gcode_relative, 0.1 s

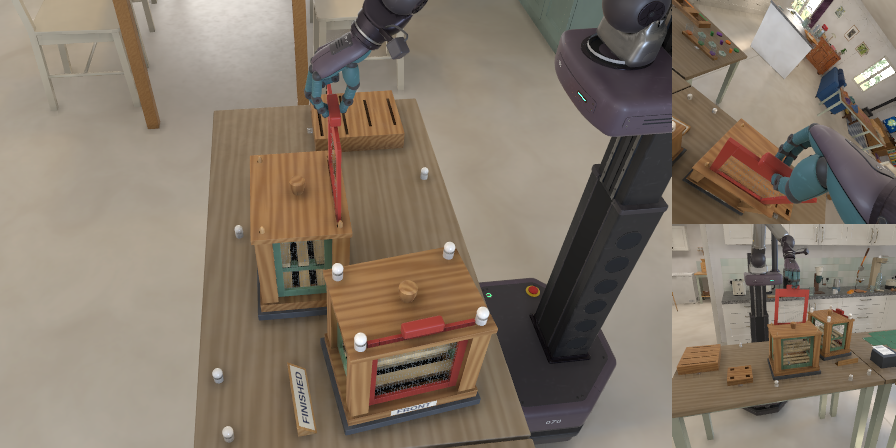R 641 119 1283, 0 -6 -100, 100 2 0, 15, tips 15 31 124, 24 62 125, 6 61 125, -10 43 56, -22 42 52. Base. Camera 738 1017 1915, -8 -69 -72, -99 11 0

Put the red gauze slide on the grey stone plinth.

G91 G1 X-0.4 Y-2.4 Z-0.8 A0.5 B0.0 C0.0 S0.5
